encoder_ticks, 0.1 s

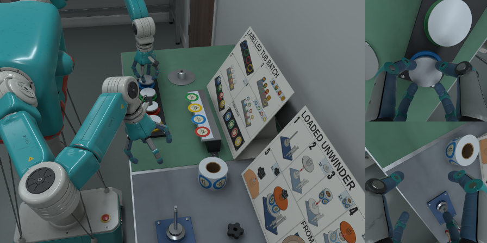R joints 41 81 -24 135 79 -96 131, 384 -349 157, 31 -6 -95, 29 -95 15, 93, tips 0 -53 123, 53 0 123, 0 53 123, -53 0 123. L joints 109 48 -115 111 -76 54 -40, 414 165 57, -1 1 -100, -39 -92 0, 45, tips 0 29 123, 30 0 123, 0 -30 123, -30 0 123. Torso joints 390. Base. Camera 332 -1064 883, 14 74 -66, 98 -18 2
2517,2968,1778,3585,2945,954,3541,93,0,-53,123,53,0,123,0,53,123,-53,0,123,3287,2596,742,3312,1179,2663,1598,45,0,29,123,30,0,123,0,-30,123,-30,0,123,390,0,0,2048

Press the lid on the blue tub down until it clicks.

2517,2968,1778,3585,2945,954,3541,93,0,-53,123,54,0,123,0,53,123,-54,0,123,3287,2596,742,3312,1178,2663,1598,26,0,23,122,20,0,121,0,-20,121,-20,0,121,390,0,0,2048
